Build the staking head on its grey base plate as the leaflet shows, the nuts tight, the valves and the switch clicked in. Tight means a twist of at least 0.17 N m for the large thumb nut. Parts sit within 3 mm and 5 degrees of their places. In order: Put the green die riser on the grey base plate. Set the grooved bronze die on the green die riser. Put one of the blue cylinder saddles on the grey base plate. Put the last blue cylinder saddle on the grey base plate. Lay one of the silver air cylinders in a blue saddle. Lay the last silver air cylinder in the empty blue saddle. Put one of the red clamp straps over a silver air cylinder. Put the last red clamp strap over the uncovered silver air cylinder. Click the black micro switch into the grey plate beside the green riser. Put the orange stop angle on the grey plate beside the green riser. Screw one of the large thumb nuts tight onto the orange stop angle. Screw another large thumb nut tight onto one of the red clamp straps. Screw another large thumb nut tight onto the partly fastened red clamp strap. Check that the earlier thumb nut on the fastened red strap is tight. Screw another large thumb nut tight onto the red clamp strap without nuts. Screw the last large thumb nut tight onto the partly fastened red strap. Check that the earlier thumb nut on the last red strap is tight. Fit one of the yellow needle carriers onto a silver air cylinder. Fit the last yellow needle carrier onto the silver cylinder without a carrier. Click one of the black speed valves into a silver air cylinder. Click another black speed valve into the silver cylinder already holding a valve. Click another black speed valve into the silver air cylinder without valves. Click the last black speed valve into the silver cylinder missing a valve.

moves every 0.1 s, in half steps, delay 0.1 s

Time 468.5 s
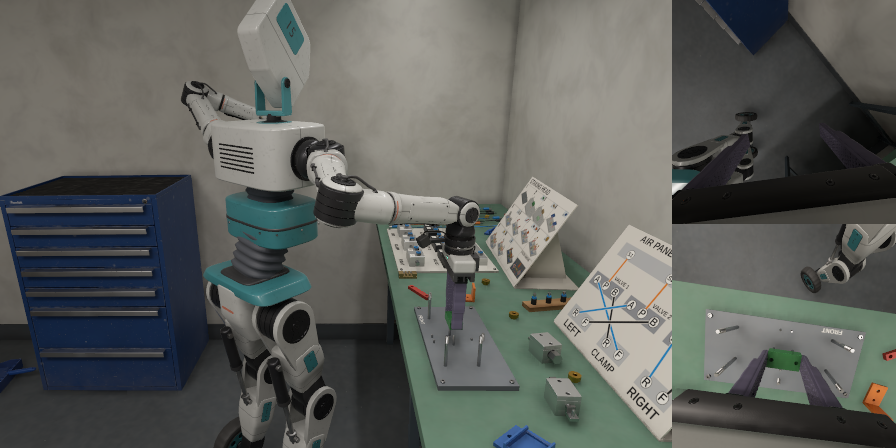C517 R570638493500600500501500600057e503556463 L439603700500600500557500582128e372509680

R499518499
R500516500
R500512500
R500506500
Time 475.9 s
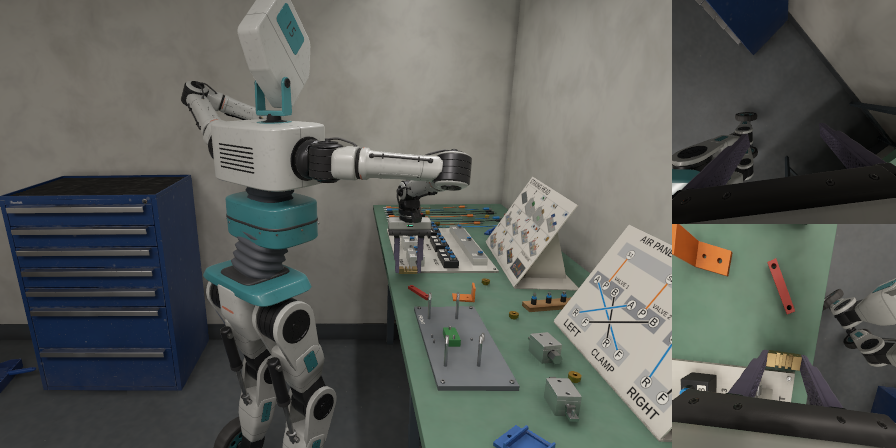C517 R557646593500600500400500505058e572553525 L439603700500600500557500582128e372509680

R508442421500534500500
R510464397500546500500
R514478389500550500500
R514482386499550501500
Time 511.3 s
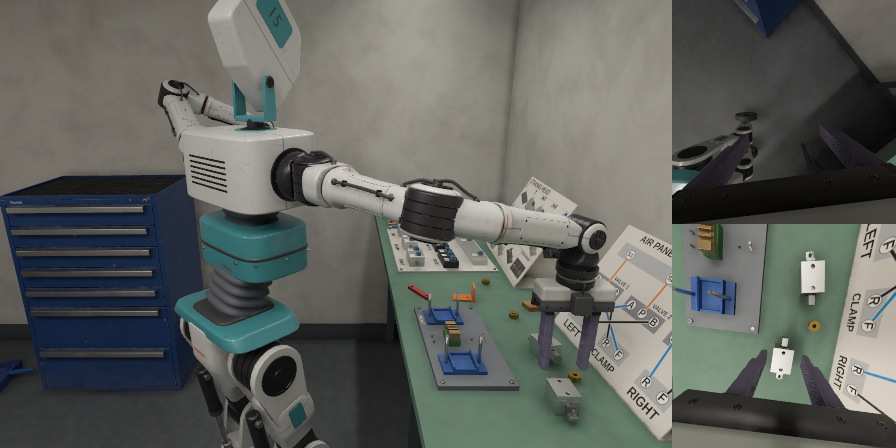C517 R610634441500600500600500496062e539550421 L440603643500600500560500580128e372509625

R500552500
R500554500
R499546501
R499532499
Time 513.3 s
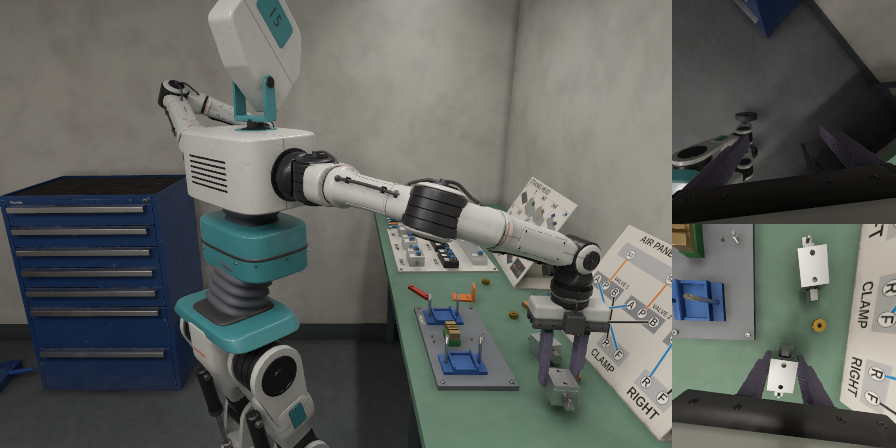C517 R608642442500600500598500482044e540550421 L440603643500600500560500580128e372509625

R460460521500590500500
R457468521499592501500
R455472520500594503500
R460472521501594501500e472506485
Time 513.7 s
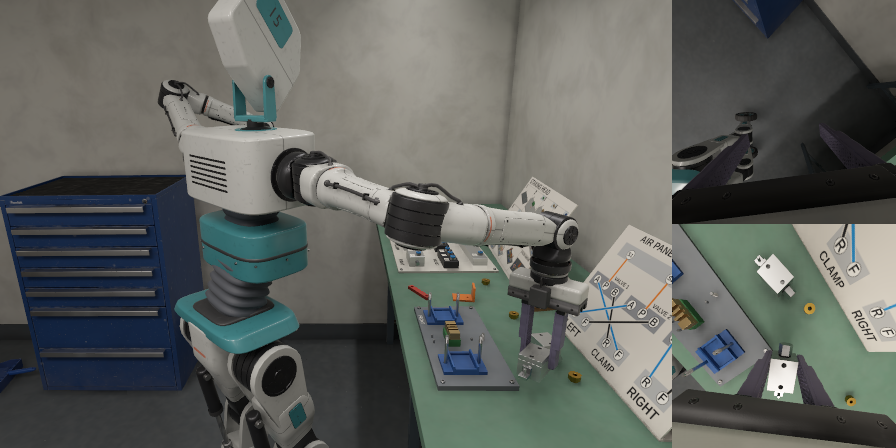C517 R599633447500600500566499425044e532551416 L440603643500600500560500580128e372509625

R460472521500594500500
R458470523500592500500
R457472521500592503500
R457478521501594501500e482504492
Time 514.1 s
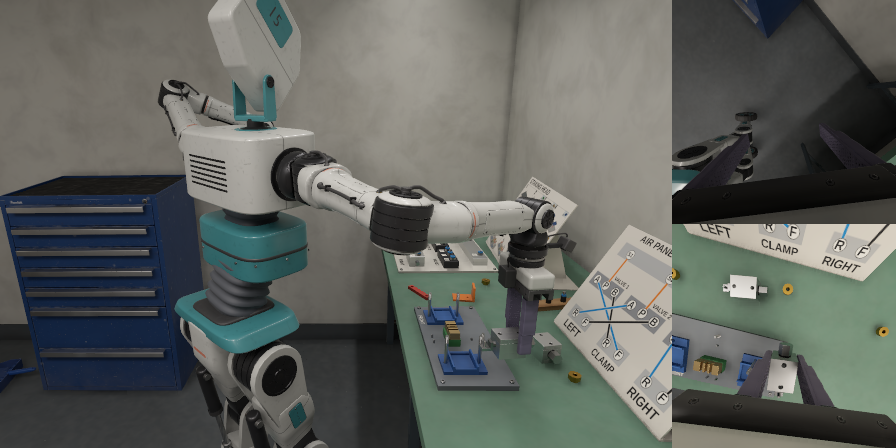C517 R590627451501600500501500400044e526551412 L440603643500600500560500580128e372509625

R458486520499594501500e480506491
R458490520500592500500e483504494
R458492523501592501500e483506494
R458494523501594501500e483506494
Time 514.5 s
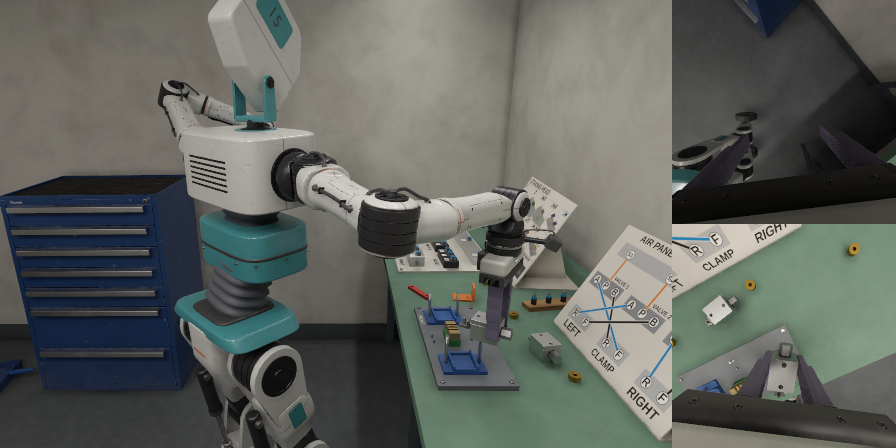C517 R581624456501600500436500423044e521552410 L440603643500600500560500580128e372509625

R460496521501592501500e483504494
R461506517501584501500e485504495
R468514516499570501500
R481522509499542501500
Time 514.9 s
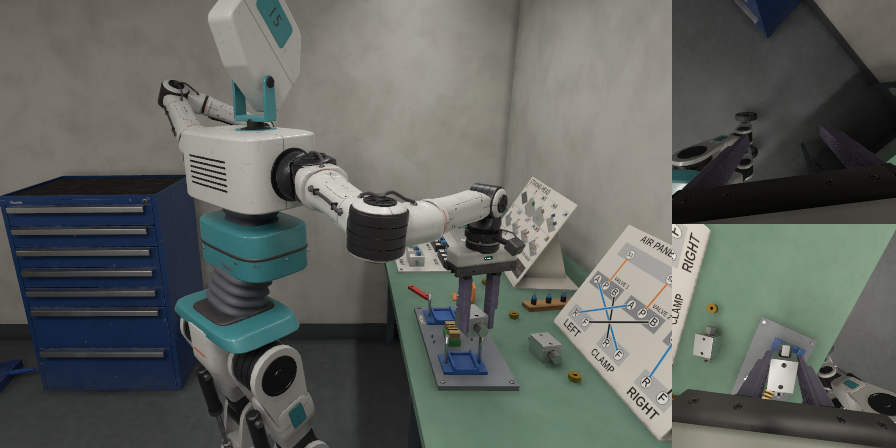C517 R572624461501600500402501481044e517553409 L440603643500600500560500580128e372509625

R493524504501518501500
R497516500
hold
R500498500
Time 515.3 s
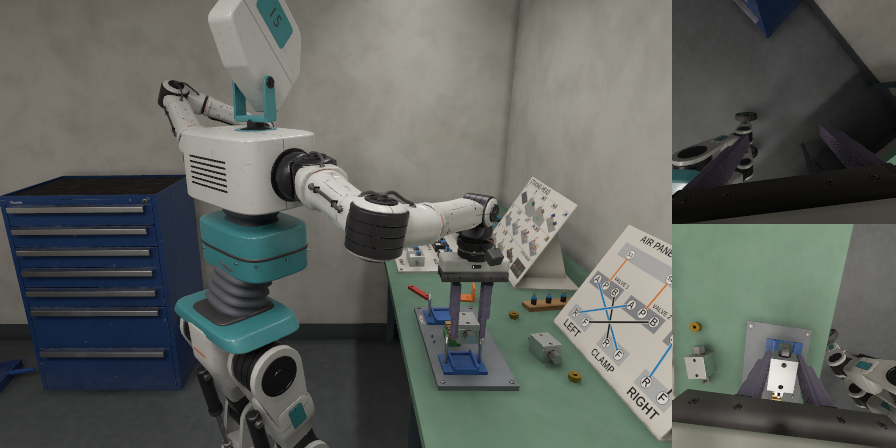C517 R569628462500600500400500501044e517552409 L440603643500600500560500580128e372509625

hold
hold
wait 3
R499512501
R499526501
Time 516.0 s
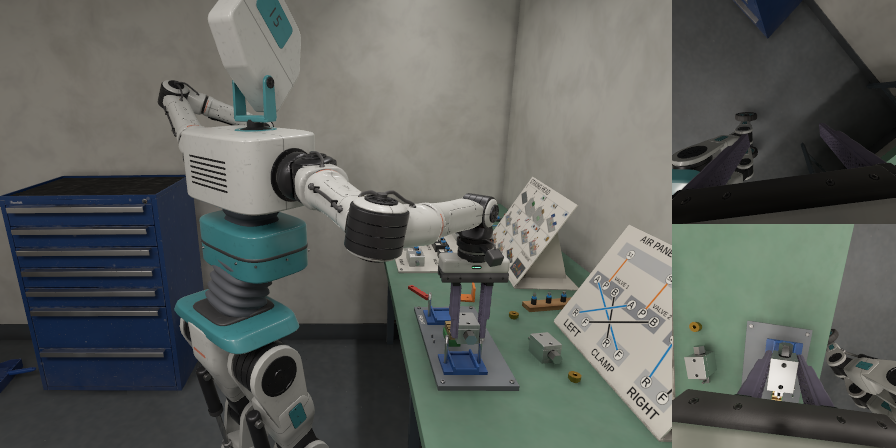C517 R570629462500600500400500501044e517552409 L440603643500600500560500580128e372509625

R499534501
R499538501
R500536500e504504502
R500532500e504506502
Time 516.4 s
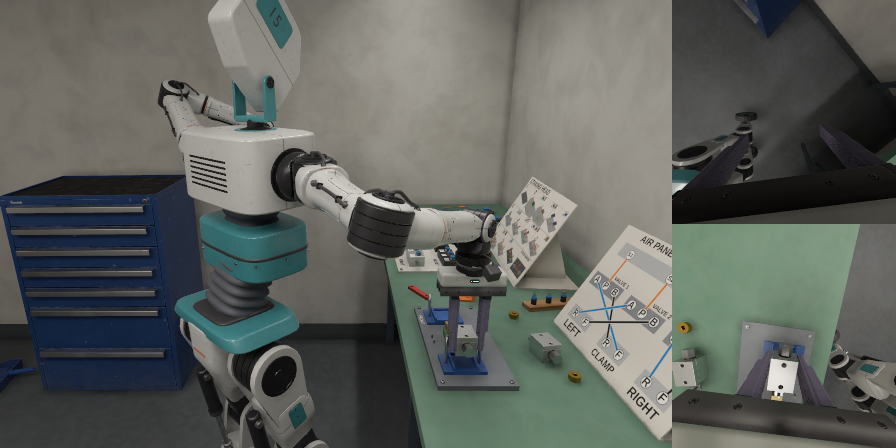C517 R569637462500600500400500501044e519552409 L440603643500600500560500580128e372509625

R500524500
R499516499
hold
hold
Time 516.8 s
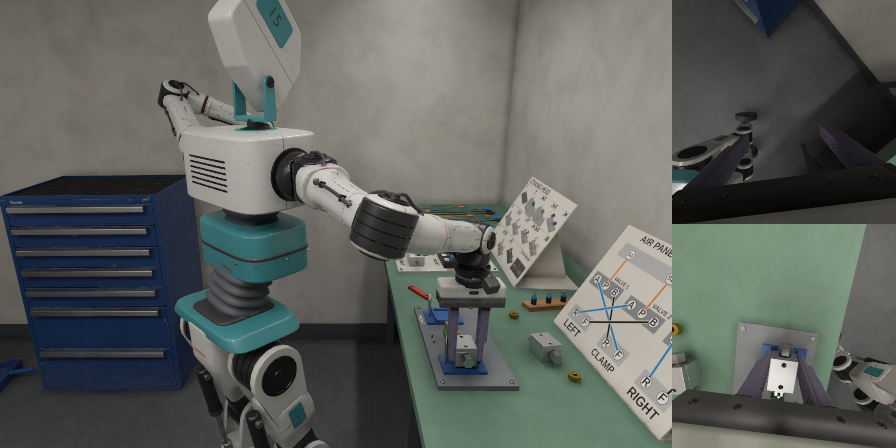C517 R569642462500600500400500501044e520552410 L440603643500600500560500580128e372509625

hold
R500506503
R500514503
R500510500
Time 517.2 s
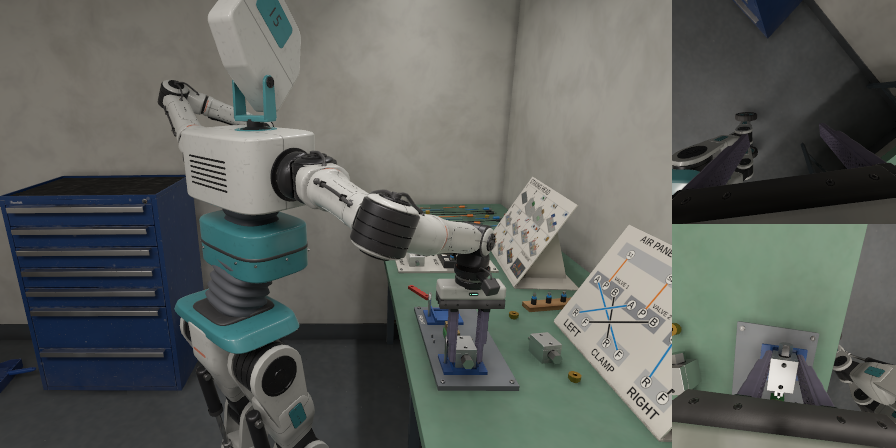C517 R569643462500600500400500501044e520552410 L440603643500600500560500580128e372509625

hold
hold
R500502500500500500510
R500502500500500500508
hold
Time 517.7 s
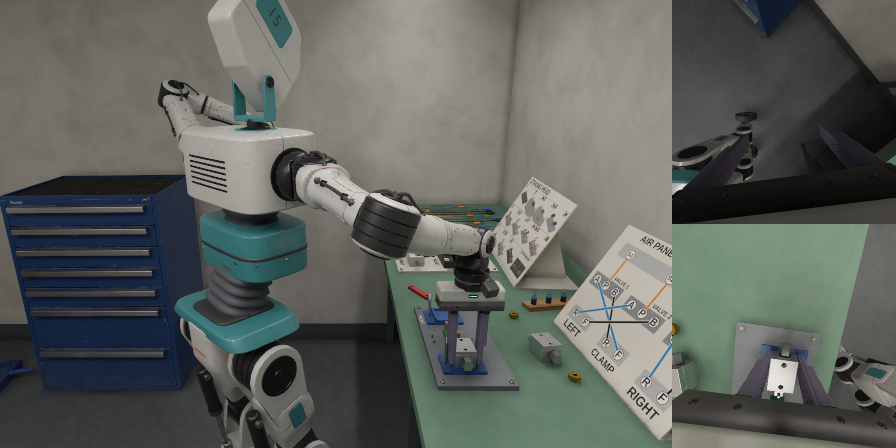C517 R569644462500600500400500501044e521552410 L440603643500600500560500580128e372509625

hold
hold
hold
hold
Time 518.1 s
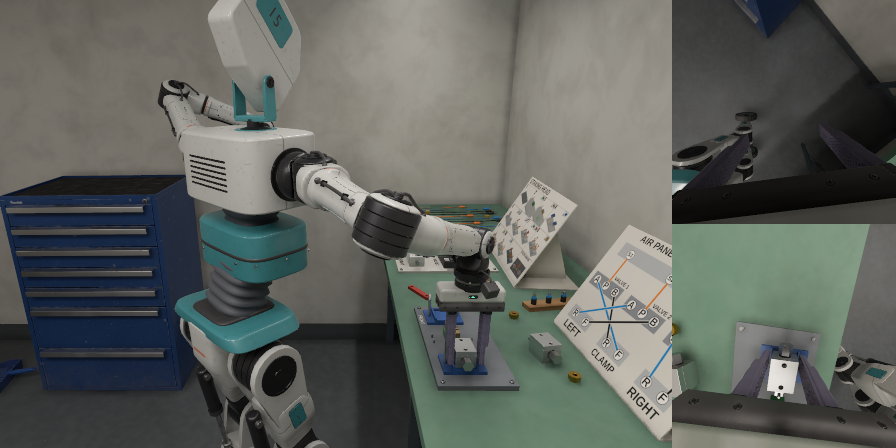C517 R569644462500600500400500501052e521552410 L440603643500600500560500580128e372509625

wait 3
R500478500
R500452500
R504424502e482504492
R515408505500498500510e496506498
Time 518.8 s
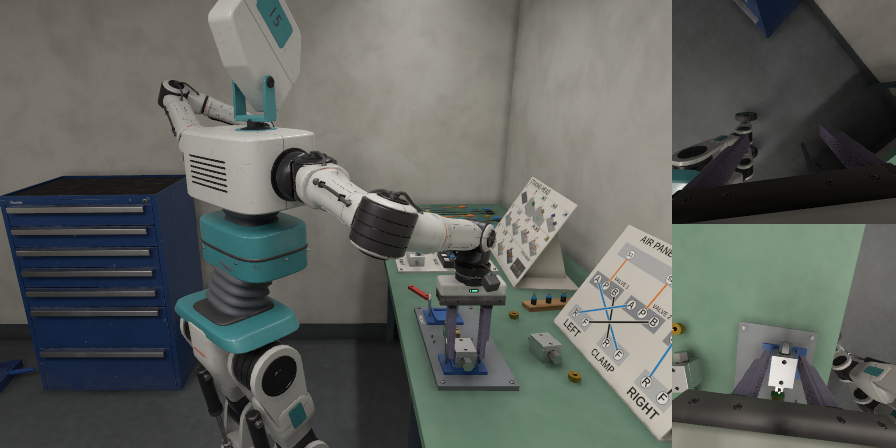C517 R569639462500600500400500501052e519552409 L440603643500600500560500580128e372509625

R555434515499494501500e543502517
R595472526499490501500
R616500531500490500500
R619512531500490500500
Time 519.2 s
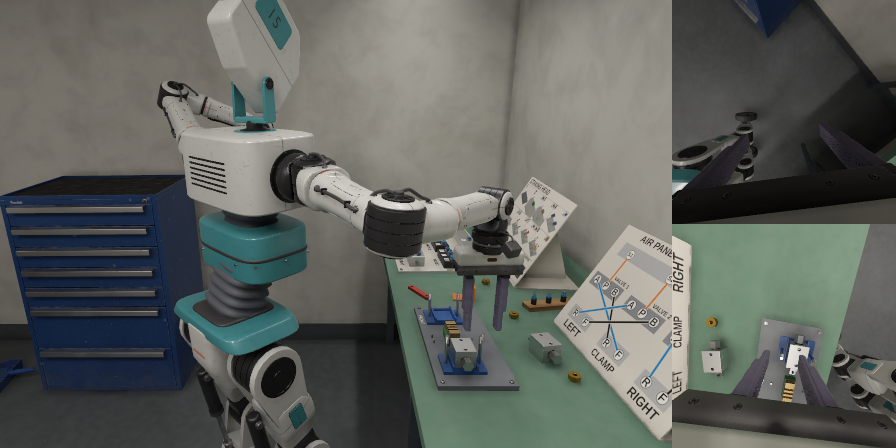C517 R581625465500600500400500497060e527552413 L439603643500600500560500580128e372510625

R618518529500488500500
R616520531500488497500
R604524526500490497500e570492572
R586526521500492497500e559492566
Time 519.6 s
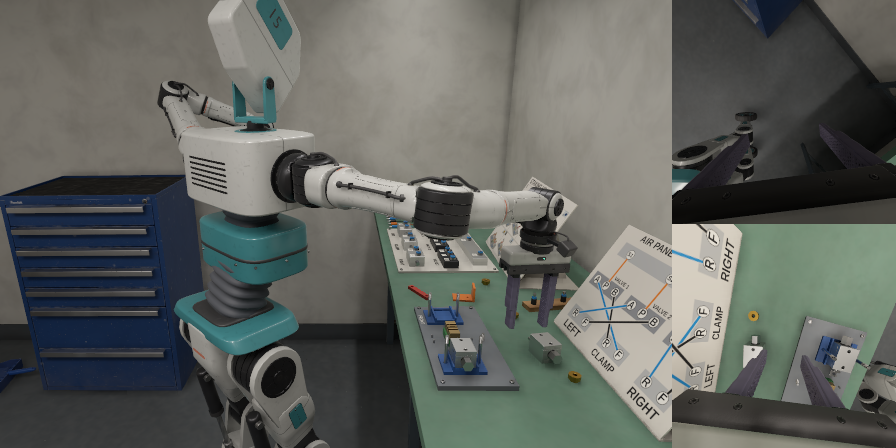C517 R606628472499600500401499488062e547550428 L440603643500600500560500580128e372510625

R558526515500494497500e538498547
R534522507e520500528
R516514502
hold
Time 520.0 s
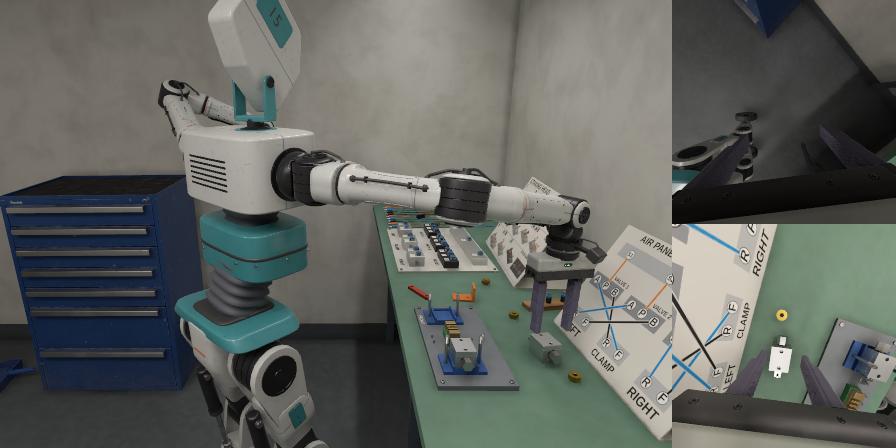C517 R620633475499600500401499484062e556549439 L440603643500600500560500580128e372509625

R500502497
hold
hold
hold
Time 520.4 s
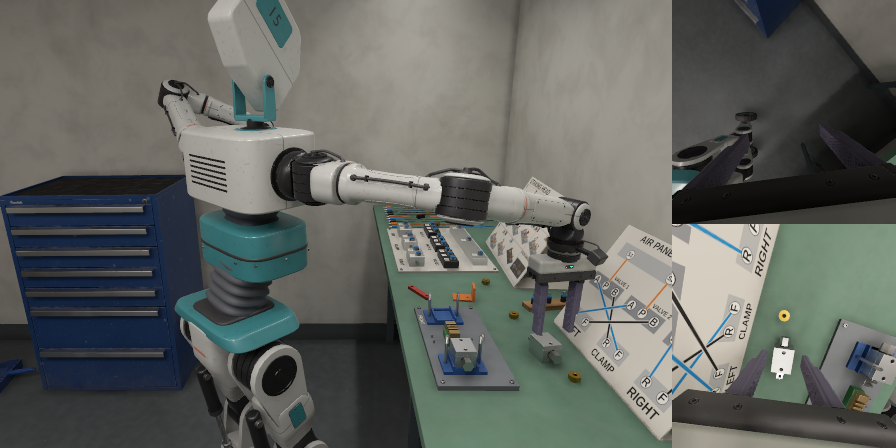C517 R620634475500600500401500484062e556549440 L440603643500600500560500580128e372509625

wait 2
R500518500
R499538501
R500552500
R500556500
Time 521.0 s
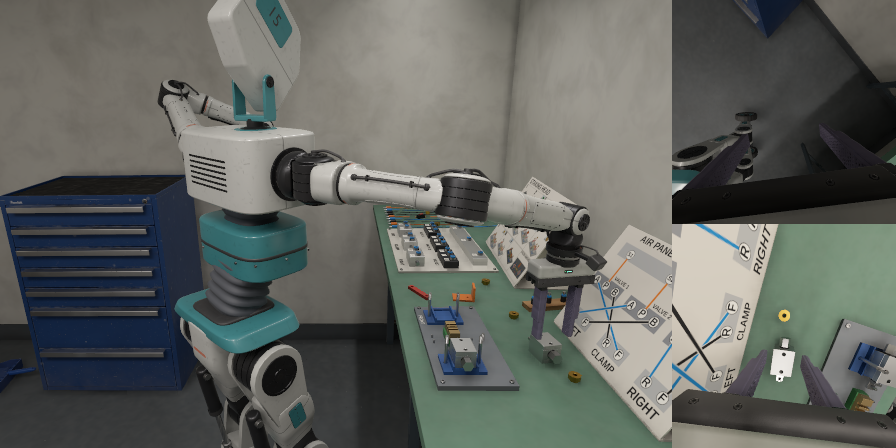C517 R620638475500600500401500484062e557550440 L440603643500600500560500580128e372509625

R500546500
R500532500
R500516500
R500504500
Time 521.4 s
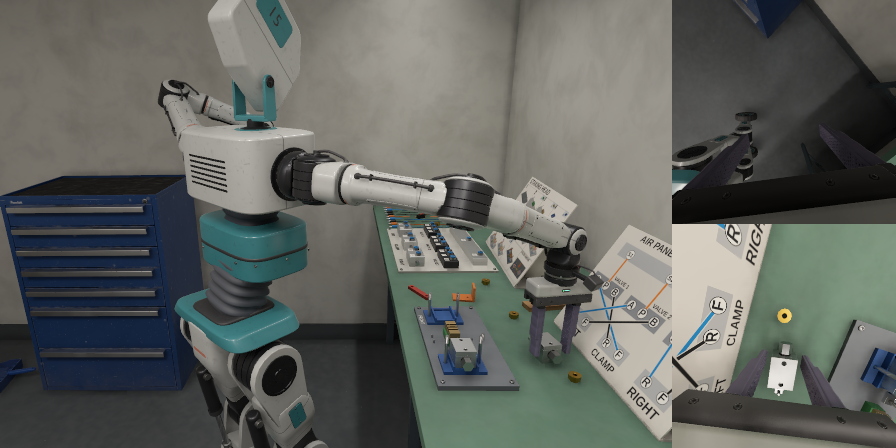C517 R620648475500600500401500484062e559552443 L440603643500600500560500580128e372509625

hold
R500500500500500500470
hold
hold
hold
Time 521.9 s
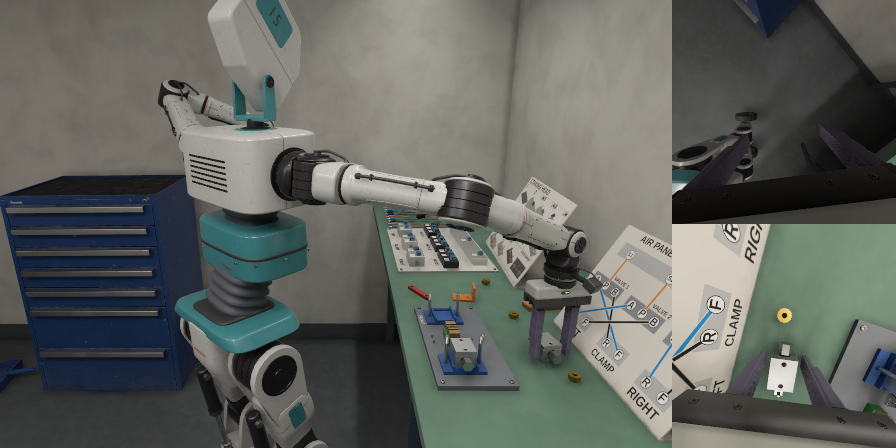C517 R620649475500600500401500484061e559553443 L440603643500600500560500580128e372509625

hold
hold
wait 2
R499480501500498500500
R494462505500490500500
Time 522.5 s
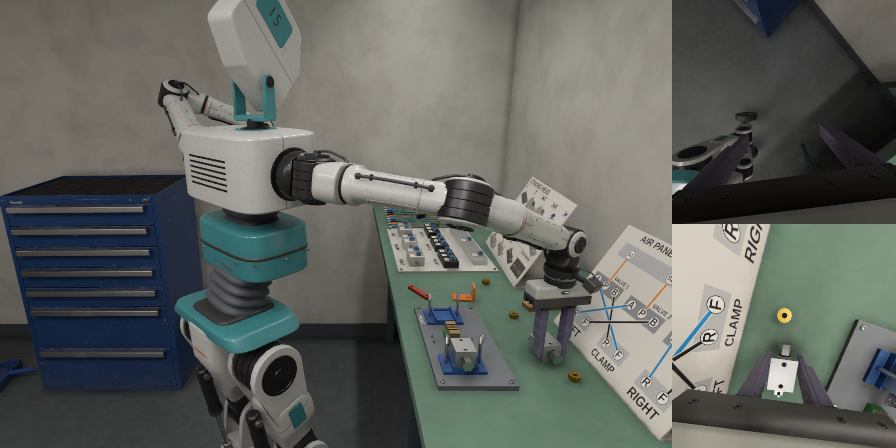C517 R620649475499600500401499484044e559553443 L440603643500600500560500580128e372509625

R479450522501464499500
R463446537500436500500
R453454547500420500500
R449466551501412501500
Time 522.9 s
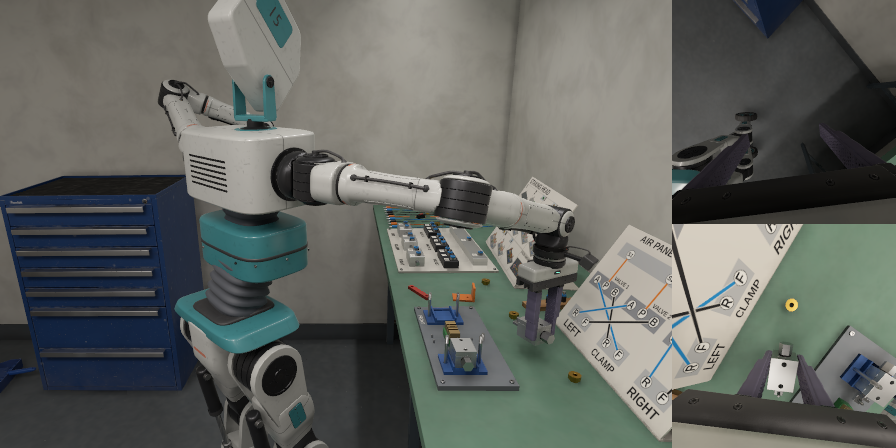C517 R614638481500600500413500451044e556550439 L440603643500600500560500580128e372509625

R446474551501410501500
R446474551501410501500
R446474551501410501500
R447474552501410501500
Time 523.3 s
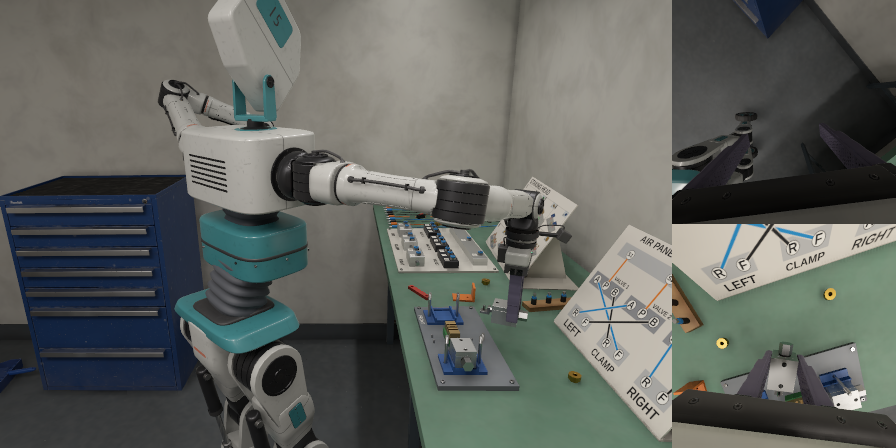C517 R602632492500600500464500407044e554550437 L440603643500600500560500580128e372509625

R447476552500410500500
R447476552500410500500e507490510 Le499500499
R446476551501410501500
R447474549501412501500
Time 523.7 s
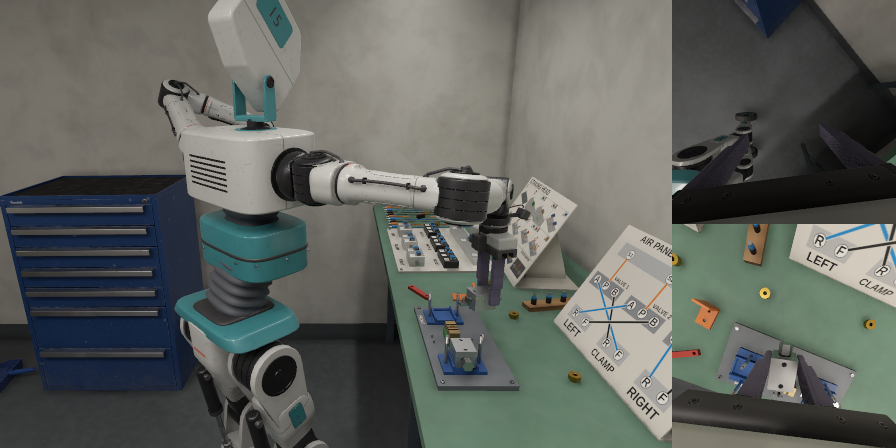C517 R591627503501600500532499405044e555549438 L440603643500600500560500580128e372509625

R445480549500412503500
R446484551500410503500
R447490552499410501500
R450494549500412500500
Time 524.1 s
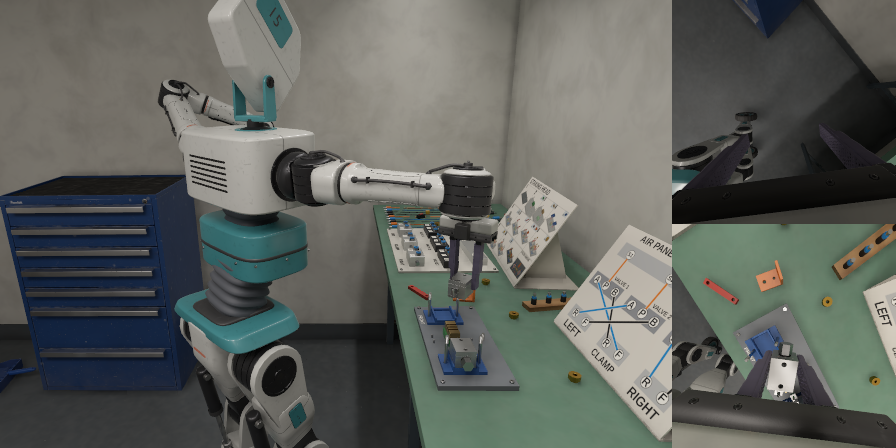C517 R579623515500600500585500447044e558548442 L440603643500600500560500580128e372509625

R456504541501424501500e513492529
R465514533501442501500
R480522519501466501500
R490524507499486501500
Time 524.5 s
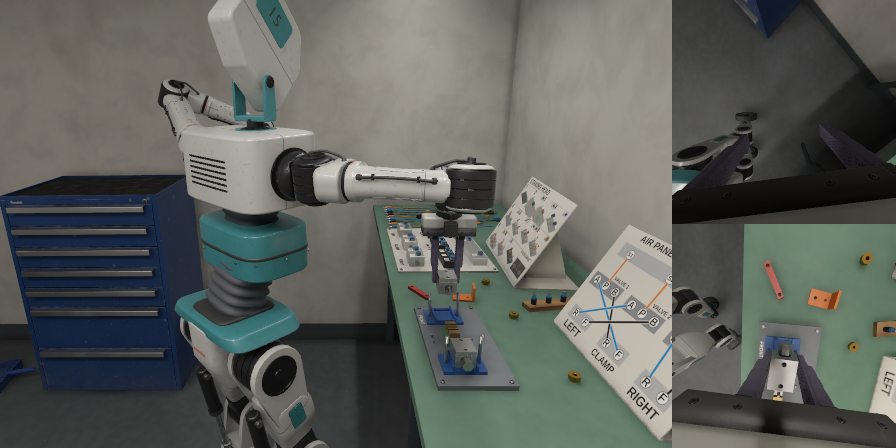C517 R570625523500600500600500496044e561547449 L440603643500600500560500580128e372509625

R499514501500498500500
hold
hold
R500498500
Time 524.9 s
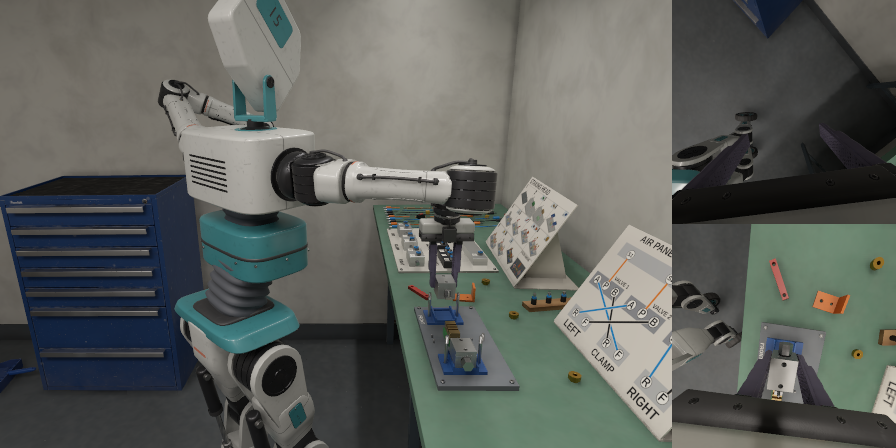C517 R570628523500600500600500499044e562548450 L440603643500600500560500580128e372509625

hold
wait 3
R500512500
R500526503
R500536503
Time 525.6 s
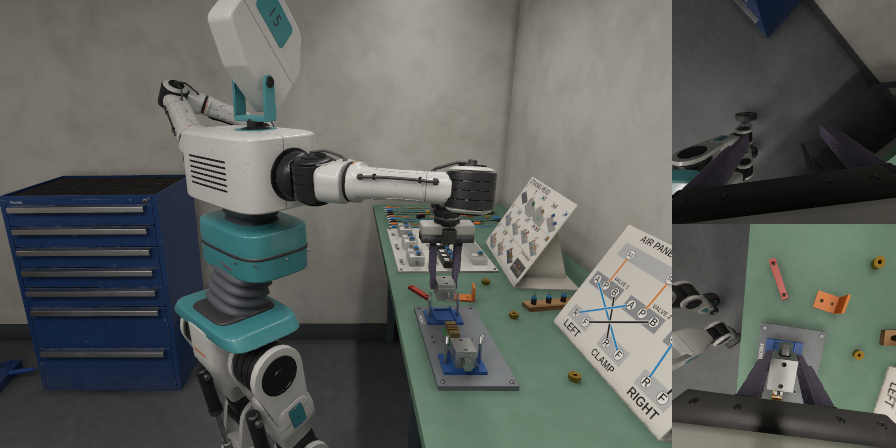C517 R570630523500600500600500499044e562548450 L440603643500600500560500580128e372509625

R501538501500498500500
R501536499
R500530500
R499524499
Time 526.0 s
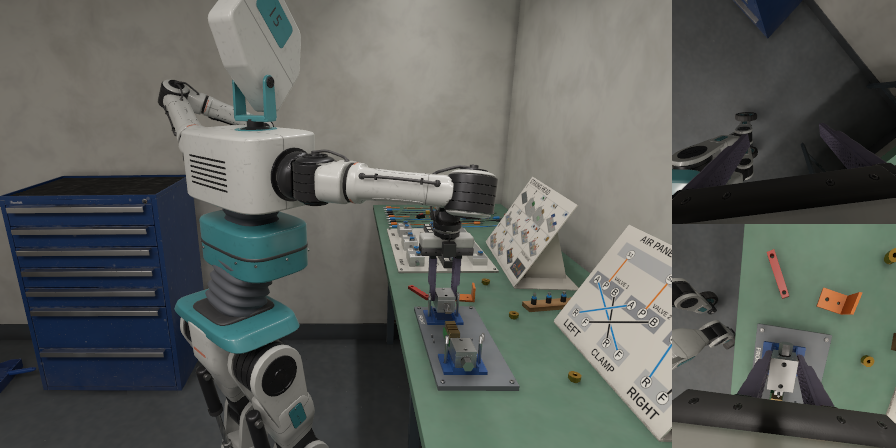C517 R570639524500600500600500500044e563550452 L440603643500600500560500580128e372509625

R500516500
R500506500
R500500500
hold
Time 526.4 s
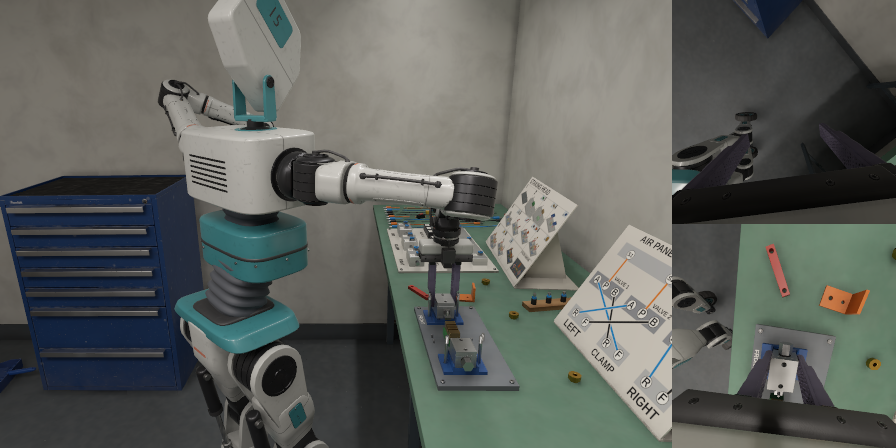C517 R570642524500600500600500500044e563551452 L440603643500600500560500580128e372509625

hold
R500506500
R500512500
R500510500
hold
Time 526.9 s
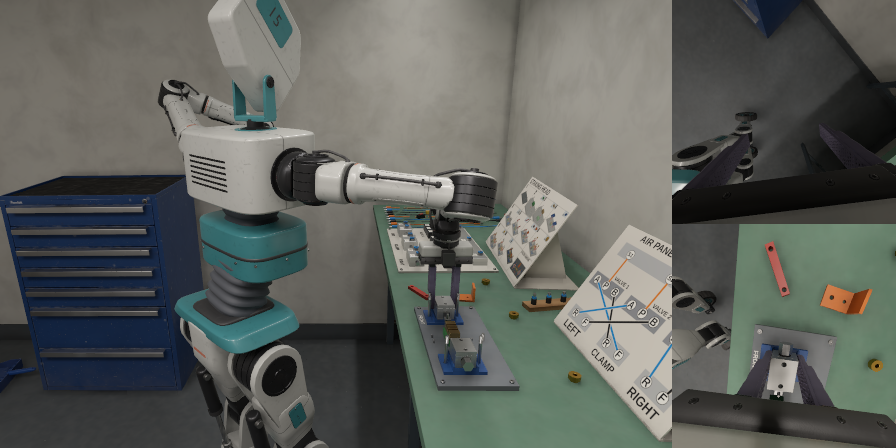C517 R570644524500600500600500500044e563552453 L440603643500600500560500580128e372509625

hold
hold
R499502499500500500510
R499502499500500500508
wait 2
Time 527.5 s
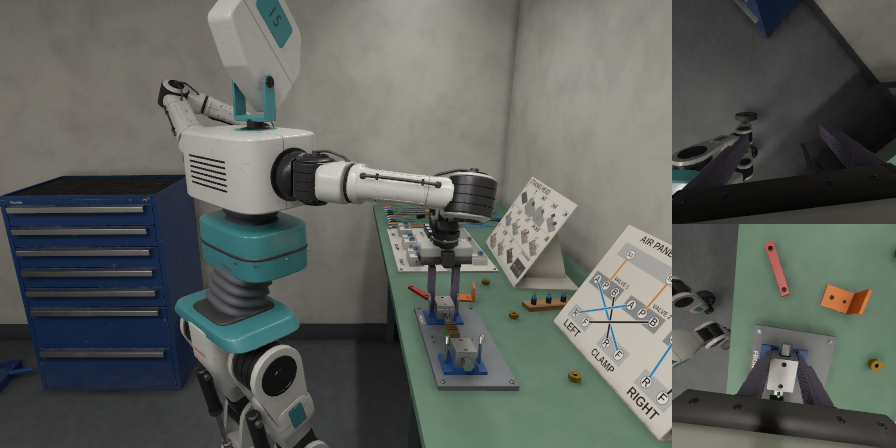C517 R570644524501600500600499500044e563552453 L440603643500600500560500580128e372509625

hold
R500502500
hold
hold
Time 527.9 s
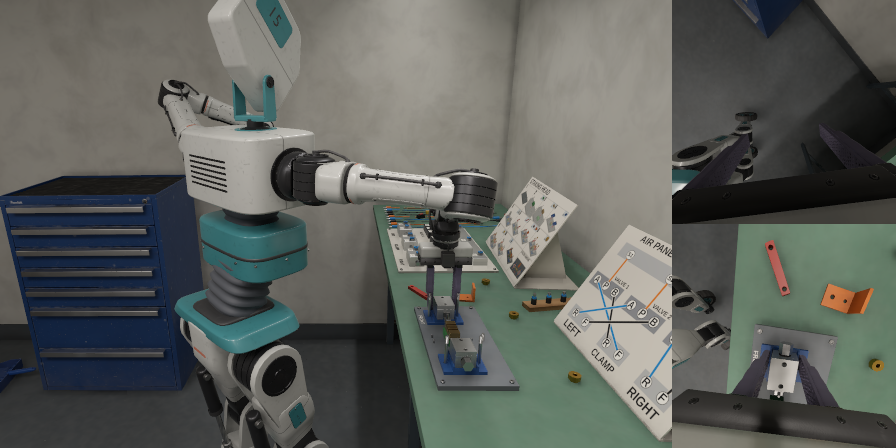C517 R570644524500600500600500500052e563552453 L440603643500600500560500580128e372509625

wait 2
R500482500
R500460500
R500432500
R498416507500506500540e499472496 Le500502500
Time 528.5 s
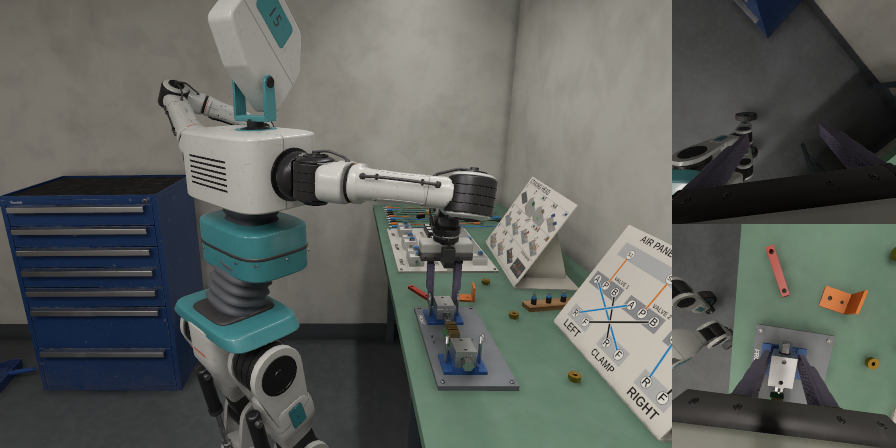C517 R570640524500600500600500500052e563551452 L440603643500600500560500580128e372509625

R490440542499534501540
R483478579499562501540
R480514598500578500540
R478534600500582500522
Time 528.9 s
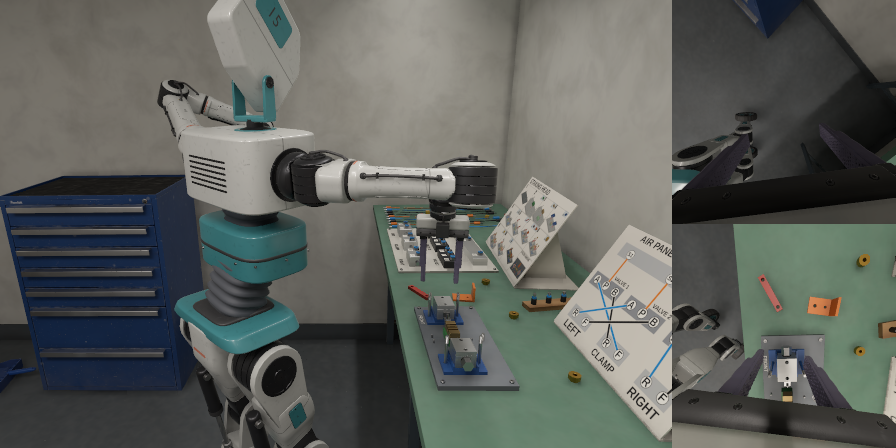C517 R568628533500600500597500475084e565547459 L440603643500600500560500580128e372509625

R480542596500578500500
R482540589500572500500
R483538573501558499500e500516576
R488536555501544499500e497512558
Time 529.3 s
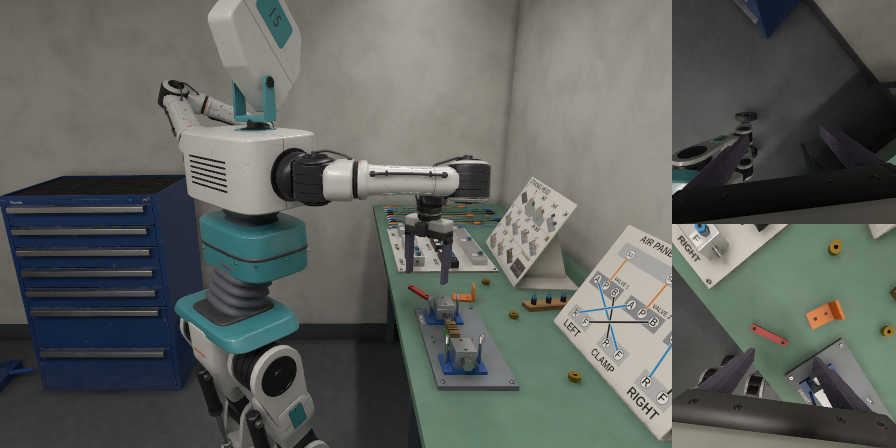C517 R564636554499600499567500425106e569551481 L440603643500600500560500580128e372509625

R493530534501528499500 Le500506500
R497522517501516499500
R498512507
R500502503
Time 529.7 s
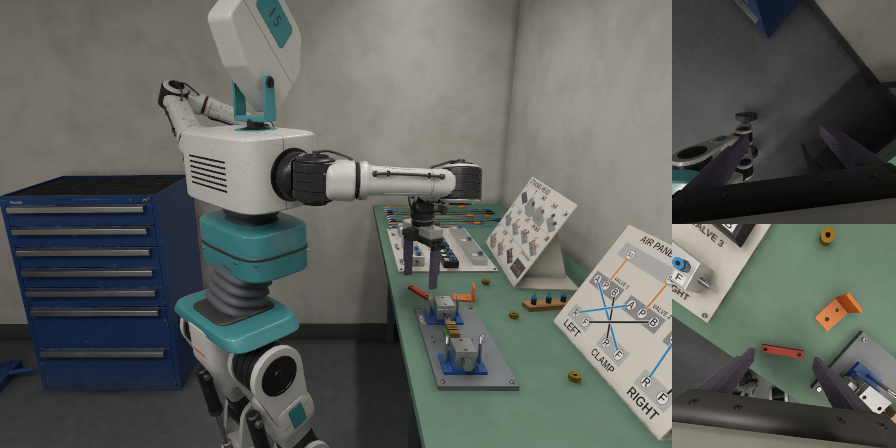C517 R562642562500600499547499412106e568554490 L440603643500600500560500580128e372509625

hold
hold
hold
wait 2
R501510501
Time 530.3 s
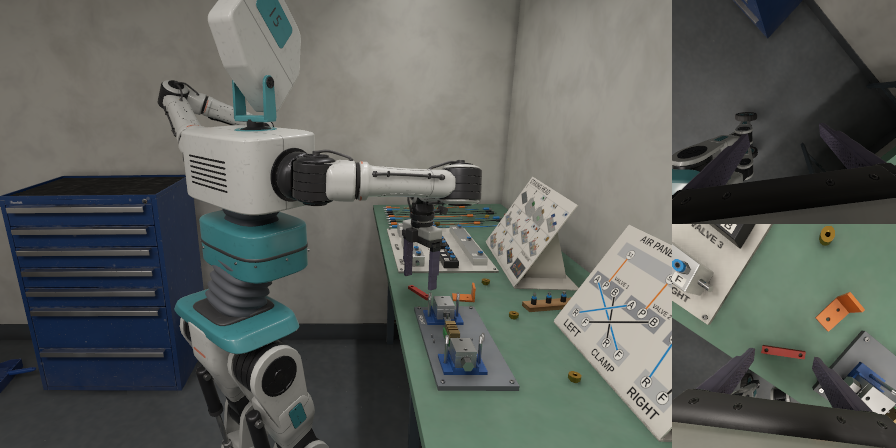C517 R562643562500600500547500411106e568554491 L440603643500600500560500580128e372509625

R501524501500502500500
R500536500
R500538500
R500530500
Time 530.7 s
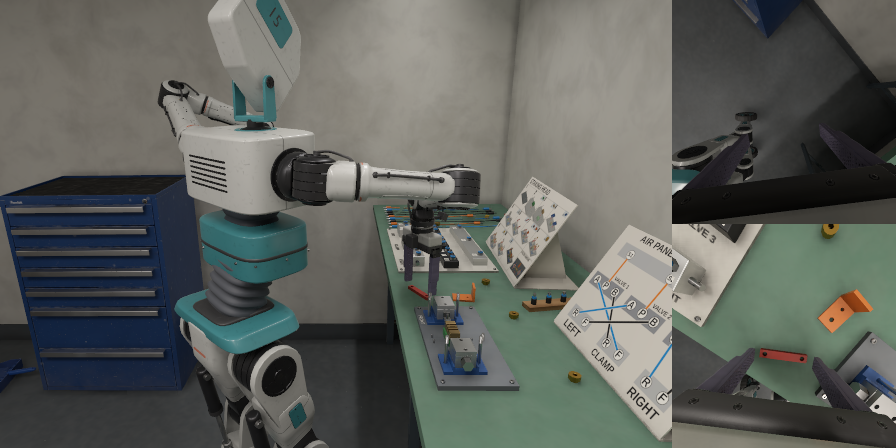C517 R562648562500600500546500411106e568557491 L440603643500600500560500580128e372509625

R500520500
R500510500
R500504500
hold
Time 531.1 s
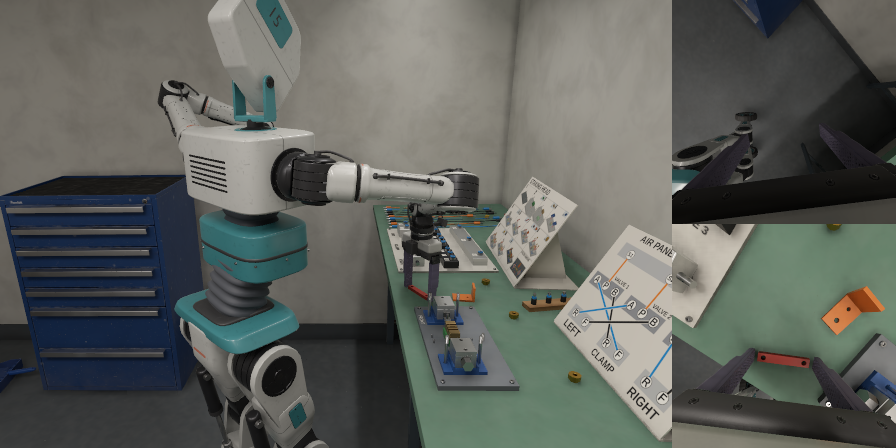C517 R562652563500600500546500411106e567559492 L440603643500600500560500580128e372509625

R500500500500500500474
hold
hold
hold
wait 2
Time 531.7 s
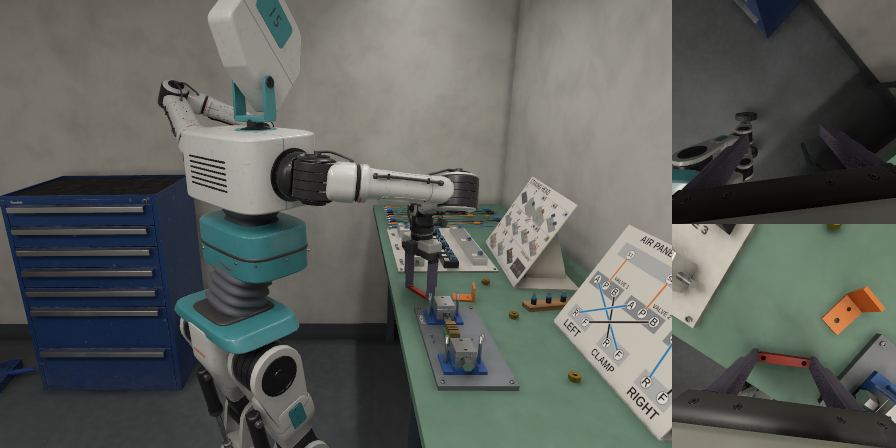C517 R562652563500600500546500411092e567559492 L440603643500600500560500580128e372509625

hold
hold
R500480497e503482494
R500460489500496500500
R503442462500488500500
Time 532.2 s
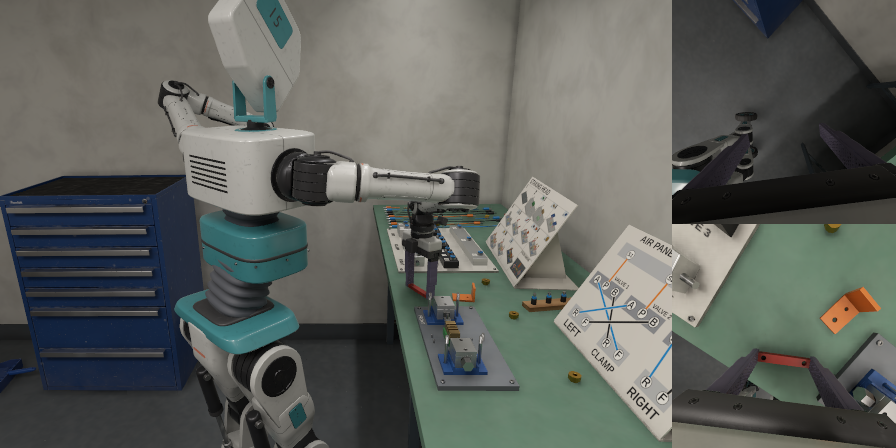C517 R562649562500600500546500411091e568558492 L440603643500600500560500580128e372509625

R505432432500478500500
R507432411499472501500
R508440400499468501500
R509450393499466501500
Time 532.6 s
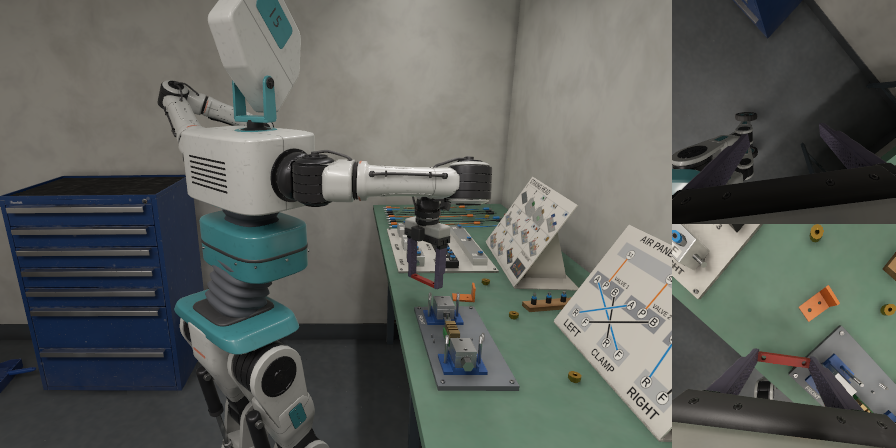C517 R563635546501600501561500421091e569550476 L440603643500600500560500580128e372509625

R508460388499464501500
R508474386499462501500
R510486381497462500500
R511490380497462500500
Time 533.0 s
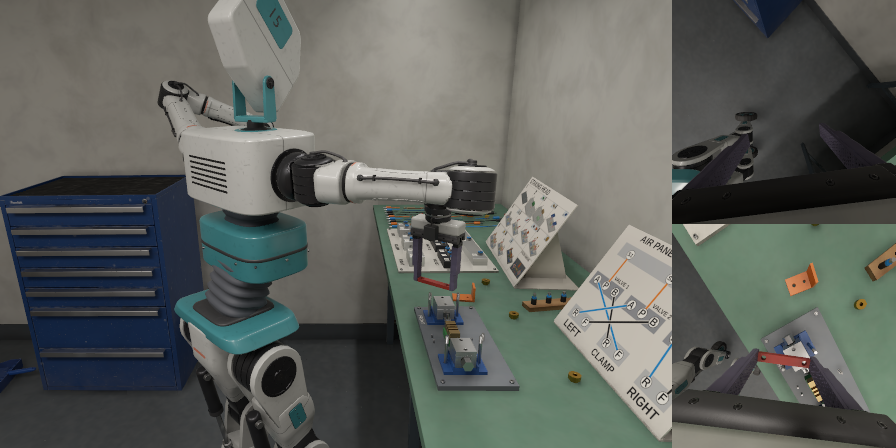C517 R565628522500600501581500441091e562548450 L440603643500600500560500580128e372509625

R510490381499462501500
R510492381499462501500
R510492381497460500500
R509492384497460500500
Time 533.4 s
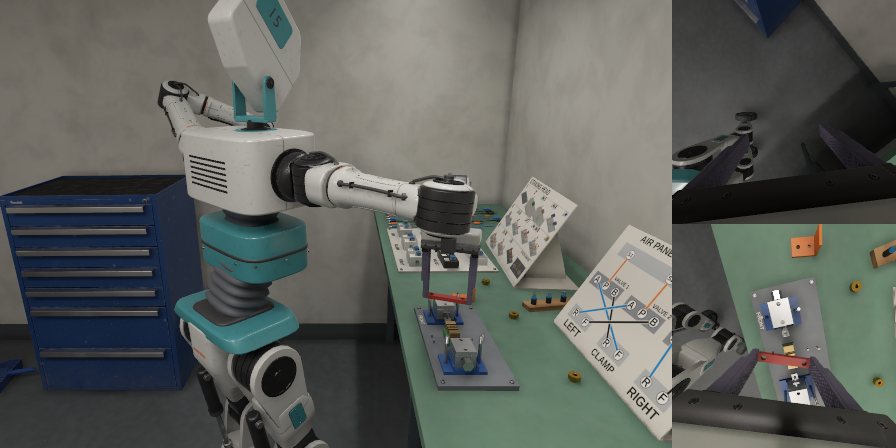C517 R567626495500600501594500466091e546550427 L440603643500600500560500580128e372510625

R509492387499462501500e407514436
R508498400500468500500e418516453
R506506418499474499500e435510468
R505512446497482500500
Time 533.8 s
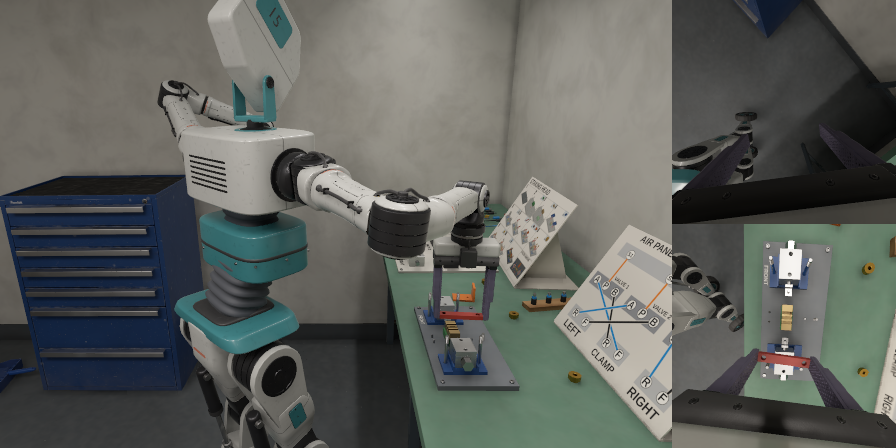C517 R569625472500600501600500492091e526553412 L440603643500600500560500580128e372509625

R502514470499490501500
R502510487
R502502496499498499500
R500500500
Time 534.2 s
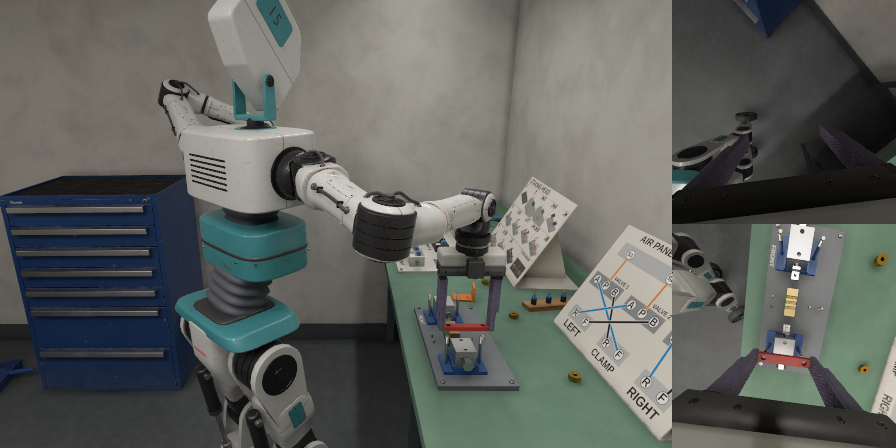C517 R570627466500600500600500499091e520553410 L440603643500600500560500580128e372509626

hold
hold
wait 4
R500512503
R498522504500502500500
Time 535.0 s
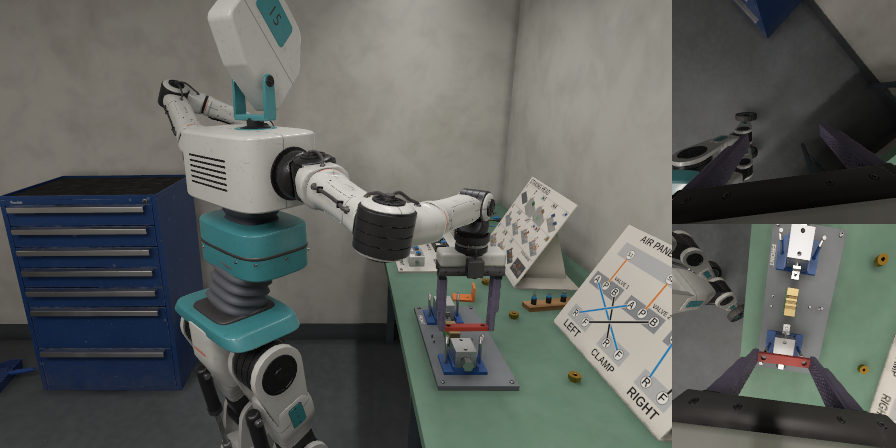C517 R569627466500600500600500499091e520553410 L440603643500600500560500580128e372509625

R500522503
R501516501
R500510500
hold
